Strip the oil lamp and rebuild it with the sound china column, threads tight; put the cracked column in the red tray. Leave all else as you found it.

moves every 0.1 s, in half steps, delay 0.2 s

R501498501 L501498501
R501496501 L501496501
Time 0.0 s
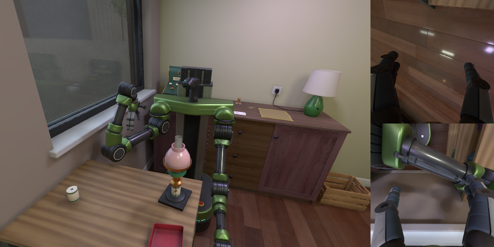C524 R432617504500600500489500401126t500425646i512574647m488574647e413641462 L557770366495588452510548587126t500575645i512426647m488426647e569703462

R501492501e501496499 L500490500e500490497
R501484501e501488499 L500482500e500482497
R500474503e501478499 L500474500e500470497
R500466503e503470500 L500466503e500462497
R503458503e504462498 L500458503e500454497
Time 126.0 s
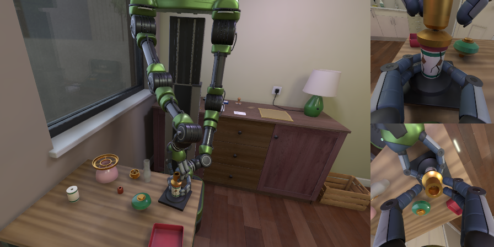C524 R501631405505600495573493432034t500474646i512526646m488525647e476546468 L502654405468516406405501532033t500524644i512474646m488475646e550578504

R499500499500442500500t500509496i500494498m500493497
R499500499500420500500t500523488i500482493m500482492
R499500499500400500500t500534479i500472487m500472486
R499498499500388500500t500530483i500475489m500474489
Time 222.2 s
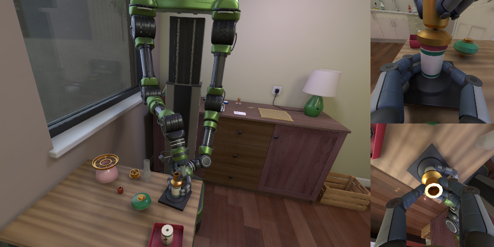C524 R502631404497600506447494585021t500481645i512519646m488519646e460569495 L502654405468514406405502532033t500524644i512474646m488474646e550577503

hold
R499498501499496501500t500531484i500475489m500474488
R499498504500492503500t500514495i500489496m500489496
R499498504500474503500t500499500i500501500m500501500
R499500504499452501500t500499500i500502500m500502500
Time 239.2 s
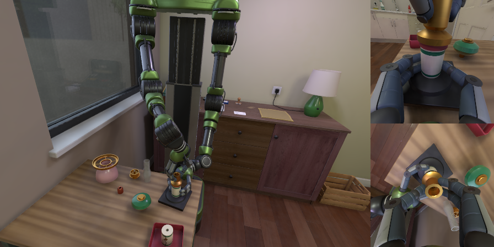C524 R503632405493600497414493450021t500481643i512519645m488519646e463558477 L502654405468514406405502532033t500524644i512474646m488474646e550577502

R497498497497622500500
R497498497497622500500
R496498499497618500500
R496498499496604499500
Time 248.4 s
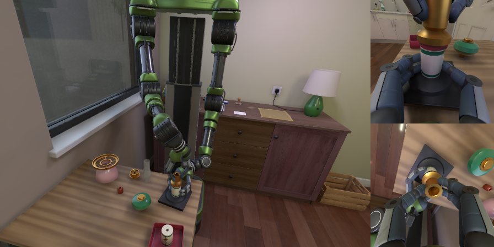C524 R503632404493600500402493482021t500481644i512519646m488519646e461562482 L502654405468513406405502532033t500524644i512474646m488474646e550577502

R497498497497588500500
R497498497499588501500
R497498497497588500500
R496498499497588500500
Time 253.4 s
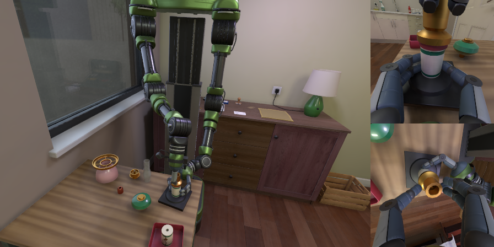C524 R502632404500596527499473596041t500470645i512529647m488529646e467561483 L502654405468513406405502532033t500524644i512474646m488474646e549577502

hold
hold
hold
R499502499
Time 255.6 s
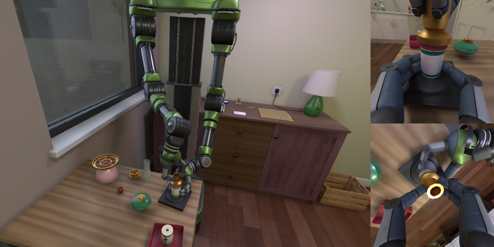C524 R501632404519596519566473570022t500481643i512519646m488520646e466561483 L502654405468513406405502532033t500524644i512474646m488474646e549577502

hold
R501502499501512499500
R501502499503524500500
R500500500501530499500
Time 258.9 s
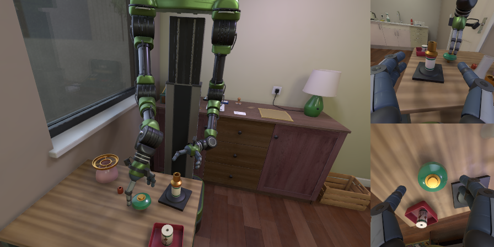C524 R466641388500600500551499586107t500437645i512561647m488561647e455565484 L512634434467502405405498533105t500561646i512439647m488440647e558574543

R500498503
R500496503
hold
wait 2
R500518503t500504500i500497499m500497499
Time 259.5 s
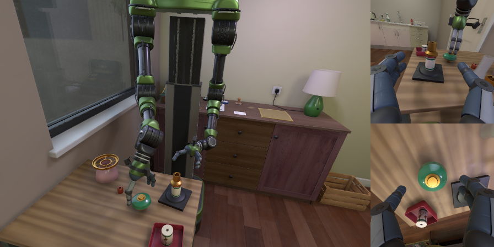C524 R466640388500600500551499586107t500437645i512561647m488561647e455565485 L512634434467502405405498533105t500561646i512440647m488440647e558574543

R500538503t500505500i500496499
R500554503t500505500i500496500m500496500
R500558500t500505500i500494500m500495500
R499556501t500505500i500494500m500494500
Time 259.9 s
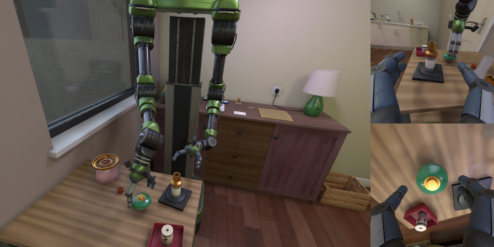C524 R466645388500600501551499586100t500441645i512558646m488559646e456564484 L512634434467502405405498533105t500561646i512439647m488440647e558574543

R499548501t500505500
R499530501t500505500i500494500m500495500
Rt500505500i500494500m500494500
Rt500505500i500494500
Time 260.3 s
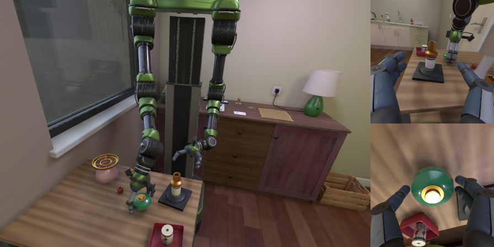C524 R466655388500600501551499586088t500447645i512552646m488553646e457560478 L512634434467502405405498533105t500561646i512439647m488440647e558574543

Rt500505500i500494500m500495500
Rt500505500i500494500m500495500
Rt500505500i500495500m500495500
R500500503t500505500i500495500m500495500
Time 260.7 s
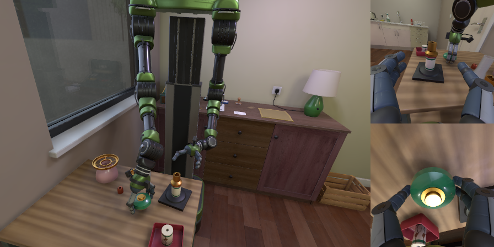C524 R466655388500600501551499586077t500452645i512545646m488547646e457560477 L512634434467502405405498533105t500561646i512439647m488440647e558574543

Rt500505500i500499500m500495500
Rt500499500m500495500
Rt500499500m500495500
Rt500505500i500495500m500497500
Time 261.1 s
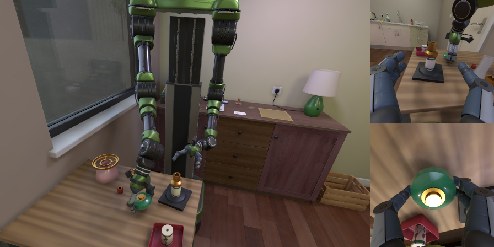C524 R466656388500600500551499586070t500455645i512543646m488542646e457560477 L512634434467502405405498533105t500561646i512439647m488440647e558574543

Rt500513499i500492500m500494500
Rt500517498i500489499m500492499
Rm500491499
Rt500514498i500487499m500488499
hold
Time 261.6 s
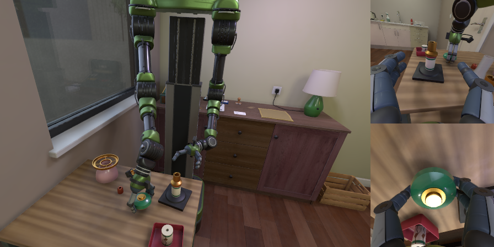C524 R466656388500600501551499586065t500459645i512541646m488541646e457560477 L512634434467502405405498533105t500561646i512439647m488440647e558574543

Rt500513499
R499494501
hold
hold
hold
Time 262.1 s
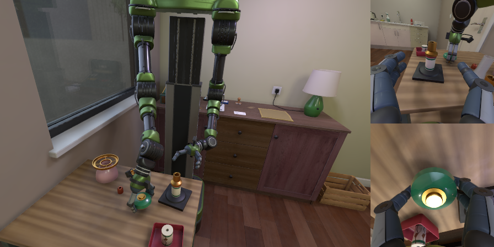C524 R466655388500600500551499586064t500459645i512541646m488540647e457560478 L512634434467502405405498533105t500561646i512439647m488440647e558574543

R500496503
R500488503e501488499 L500490503e499492499
R500472503e503474497 L500474503e499476499
R500454503e501458499 L500456503e499460499
R500440503e500454503 L499444501e500450503
R500434503e499454507 L499438501e500448506
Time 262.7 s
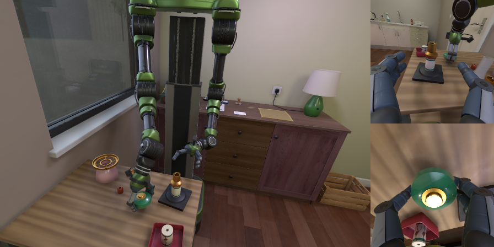C524 R466653388500600500551499586064t500459645i512541646m488540647e457557478 L512632434467502405405498533105t500561646i512439647m488440647e558571543

R499438501e500452503 L499442501e500450503
R499446501e501450499 L500448503e500450500
R499450501e501448496 L501450501e499452499
R499454501e503446494 L501454501e498452496
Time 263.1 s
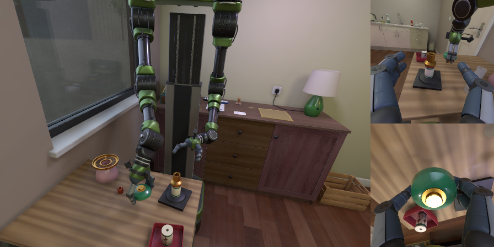C524 R466642388500600500551499586064t500459645i512541646m488540647e457548479 L512621434467502405405498533105t500561646i512439647m488440647e558561544

R501462501e504444487 L499464501e497456489
R500478503
hold
hold
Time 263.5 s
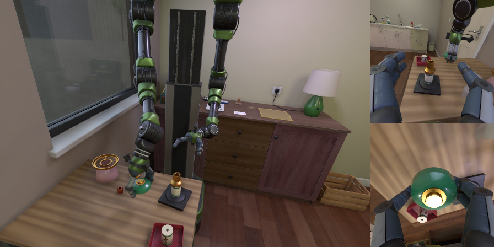C524 R466634388500600500551499586064t500459645i512541646m488540647e457539478 L512613434467502405405498533105t500561646i512439647m488440647e558553543

hold
L500498503
hold
R500490503
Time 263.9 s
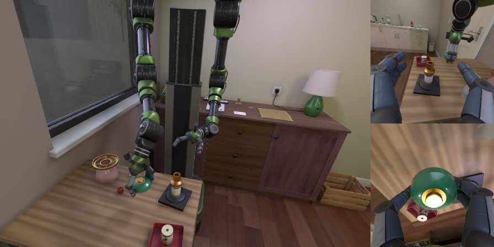C524 R466634388500600500551499586064t500459645i512541646m488540647e457539478 L512613434467502405405498533105t500561646i512439647m488440647e558553543

R503468503
R512446508
R536430517500496500500
R559430530500492500500
R581440539500488500500
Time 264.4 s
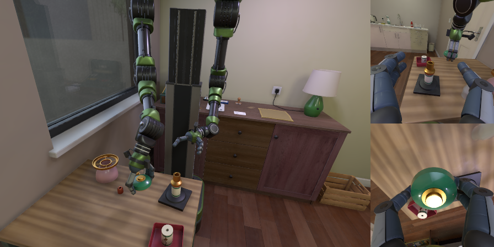C524 R468628388500600500551500586064t500459645i512541646m488540647e457543483 L512613434467502405405498533105t500561646i512439647m488440647e558553543

R593454544500486500500
R599462546500486500500
R599468546500486500500
R596480544501486499500
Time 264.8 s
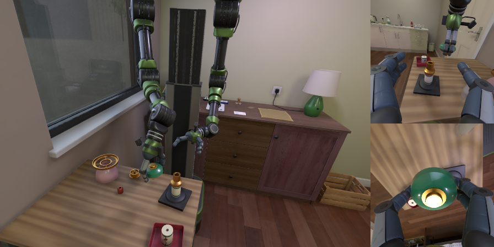C524 R482618395500600500544500590064t500459645i512541646m488540647e461546491 L512613434467502405405498533105t500561646i512439647m488440647e558553543

R587498541501488499500
R559524530501492499500
R532540518
R510534507
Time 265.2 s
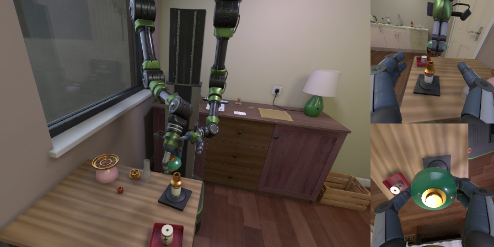C524 R500616402500600500537500593064t500459645i512541646m488540647e465547494 L512613434467502405405498533105t500561646i512439647m488440647e558553543

hold
R499500501
hold
hold
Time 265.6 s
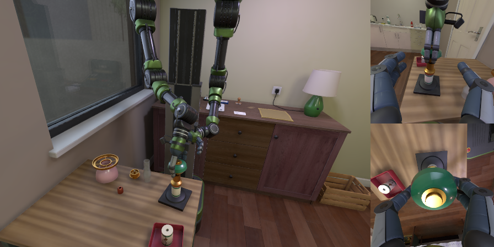C524 R502621403500600501536499593064t500459645i512541646m488540647e466546493 L512613434467502405405498533105t500561646i512439647m488440647e558553543

hold
hold
hold
hold
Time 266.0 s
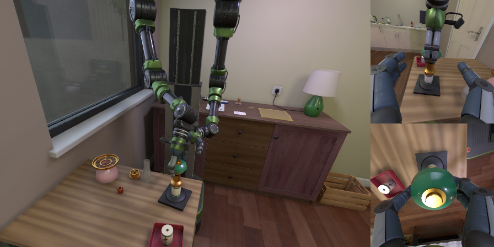C524 R502621404501600501536499593064t500459645i512541646m488540647e466546493 L512613434467502405405498533105t500561646i512439647m488440647e558553543

R499498501
R499500501
hold
R499498501
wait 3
R499498501499500501500
R499500501
R499504501
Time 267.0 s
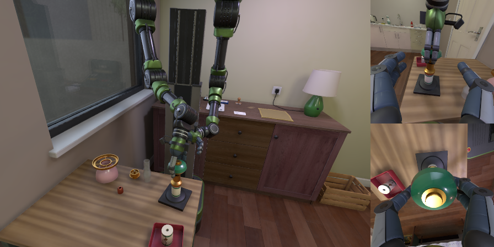C524 R502622404501600501536499593064t500459645i512541646m488540647e466546493 L512613434467502405405498533105t500561646i512439647m488440647e558553543

R499506501
R499508501
R499508501
R497510503
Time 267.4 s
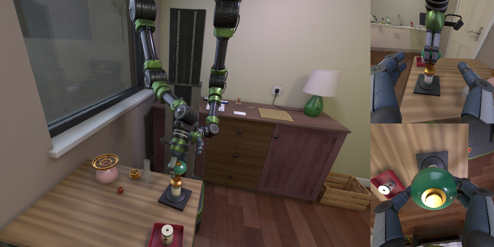C524 R502623403500600500536500593064t500459645i512541646m488540647e467546492 L512613434467502405405498533105t500561646i512439647m488440647e558553543

R497508503
R500508503
R500508503
R500510503
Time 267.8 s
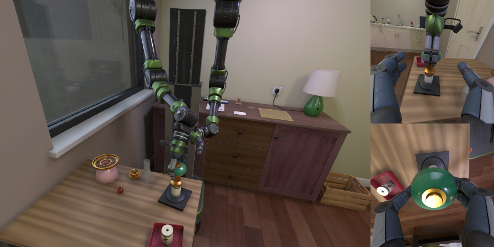C524 R502625403500600500536500593063t500460645i512541646m488540647e467545492 L512613434467502405405498533105t500561646i512439647m488440647e558553543

R499508501
hold
hold
hold
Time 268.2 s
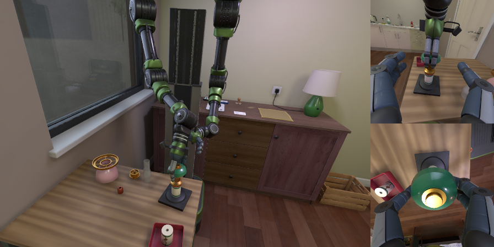C524 R502627403500600500536500593063t500460645i512540646m488540647e467545491 L512613434467502405405498533105t500561646i512439647m488440647e558553543

Rt500508499i500492499m500492499
Rt500502500i500498500m500498500
Rt500499500i500501500m500501500
Rt500498500i500502500m500502500
Rt500497500i500503500m500503500
Rt500495500i500504500m500505500
Rt500486500i500514500m500513500
Rt500486500i500518499m500513500
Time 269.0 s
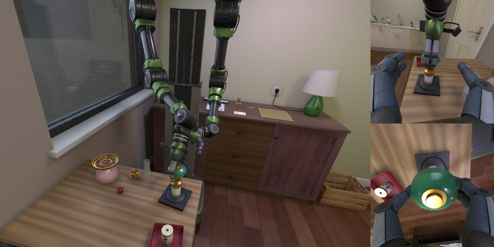C524 R502627403500600500536500593068t500457645i512543646m488542647e467545491 L512613434467502405405498533105t500561646i512439647m488440647e558553543

R499500501t500490500i500511500
Ri500503500
L497504500
Ri500498500 L495524493499500499500
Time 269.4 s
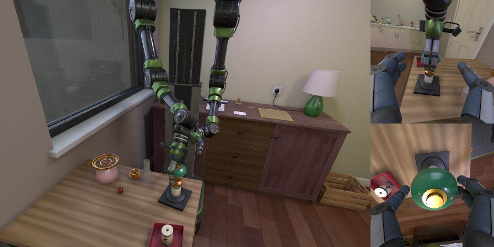C524 R502627403500600500536500593096t500444645i512558646m488555647e467545491 L512613434467502405405498533105t500561646i512439647m488440647e558553543

L491544481496500499500
L484554458
R499494501 L476550437496500499500
R499472501 L472532421
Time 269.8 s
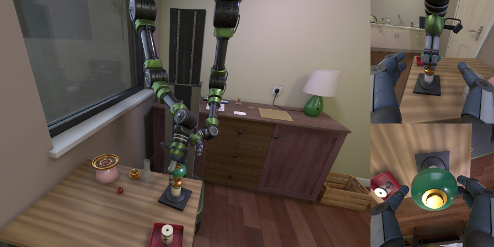C524 R502627403500600500536500593095t500443645i512556647m488556647e467545491 L511619432467501405405499533105t500561646i512439647m488440647e557556534

R500444503 L469514415
R499414504 L471502419
R492400509500502500500 L473500429
R467414521501508501500 L477498442
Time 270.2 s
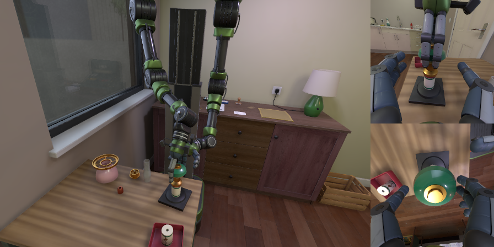C524 R502623403500600500536500593095t500443645i512556646m488556647e467546493 L507624419467499405405500533105t500561646i512439647m488440647e554557519

R439448537503512500500 L481498453
R417494549503516500500 L487498472
R409528555504518498500 L494498489
R405544557504520498500
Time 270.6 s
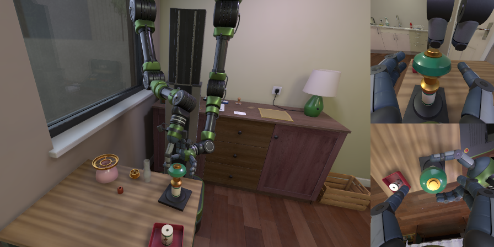C524 R495608407500600501541500591095t500443645i512556646m488556647e460551501 L503624406467499405405500533105t500561646i512439647m488440647e550557505

R405548557503520497500
R405548557501518499500
R405550557503518500500
R405550557503520500500
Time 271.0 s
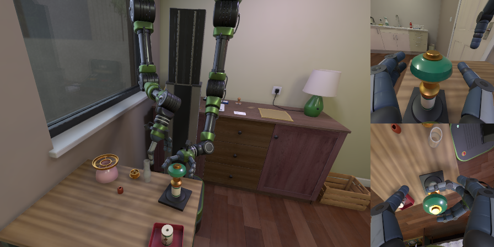C524 R478615417502600502552497586095t500443645i512556646m488556647e452555512 L502624406467500405405500533105t500561646i512439647m488440647e550557505

R405550557503520500500
R406554555501518499500
R413562551501516499500
R427576545501514499500
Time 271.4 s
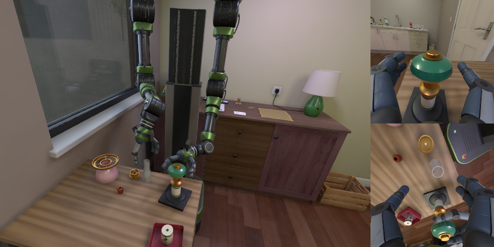C524 R463624426503600504561495579095t500443645i512556646m488556647e447557520 L502624406467500405405500533105t500561646i512439647m488440647e550557505

R444586535503512500500
R466588523
R484574512500504500500
R495546506
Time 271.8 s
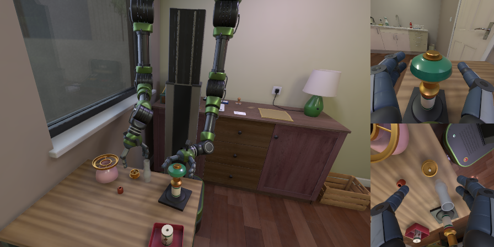C524 R448639435505600505568493573095t500443645i512556646m488556647e445557526 L502624406467500405405500533105t500561646i512439647m488440647e550557505

hold
hold
hold
hold
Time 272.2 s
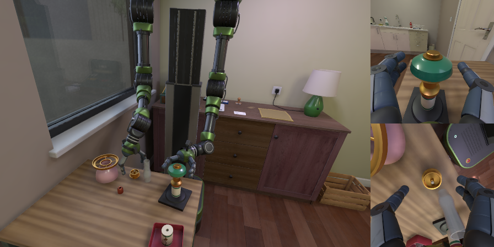C524 R446647436505600505569493572095t500443645i512556646m488556647e445557525 L502624405467500405405500533105t500561646i512439647m488440647e550557505

R499500501t500502500i500499500m500499500
R500510500t500510500i500490500m500491500
R501520501t500513500i500488500m500488500
R501528501t500513500i500488500m500488500
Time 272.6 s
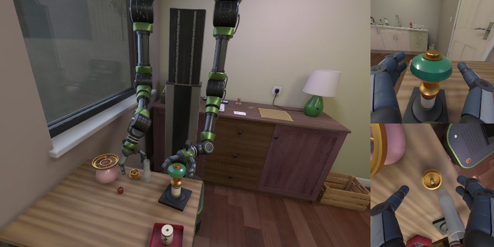C524 R446647436505600505569493572094t500444645i512555646m488555647e445557525 L502624406467500405405500533105t500561646i512439647m488440647e550557505

R501530501t500512500i500488500m500488500
R500530503t500512500i500488500m500488500
R500528503t500512500i500488500m500488500
R500518503t500512500i500488500m500488500
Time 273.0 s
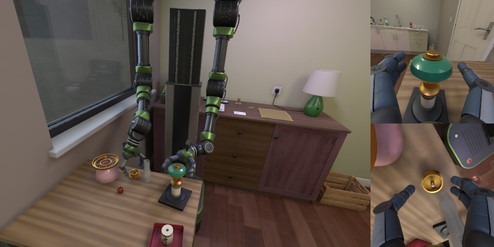C524 R447652436505600505569493572064t500460645i512541647m488541647e445557522 L502624406467500405405500533105t500561646i512439647m488440647e550557505

Rt500512500i500488500m500488500
Rt500507500i500488500m500488500
Rt500503499i500498499m500497499
Rt500509497i500495498m500495498
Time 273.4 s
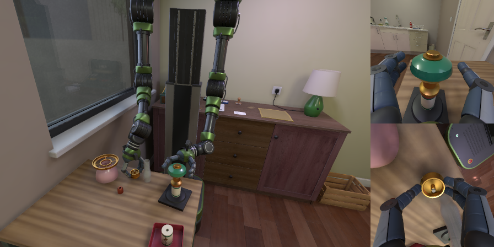C524 R447656436505600505569493572039t500472646i512528647m488528647e446557521 L502624406467500405405500533105t500561646i512439647m488440647e550557505

Rt500516495i500492497m500492497
Ri500490497m500490497
R500494500t500515496i500488497m500488497 Lt500497500i500503500m500503500
R500470500m500487497 Lt500489500i500511500m500511500
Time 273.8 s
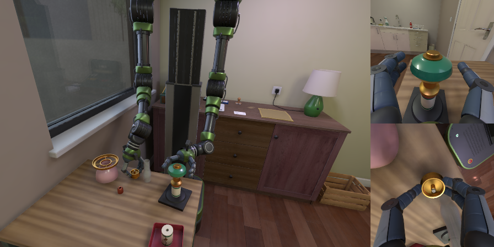C524 R447656436505600505569493572037t500474645i512528646m488528647e446557521 L502624406467500405405500533105t500561646i512439647m488440647e550557505

R500440503 Li500511500m500511500
R501406501 Lt500489500i500511500m500511500
R503384503 Lt500489500i500511500m500511500
R508372497500496500500 Lt500489500i500511500m500511500
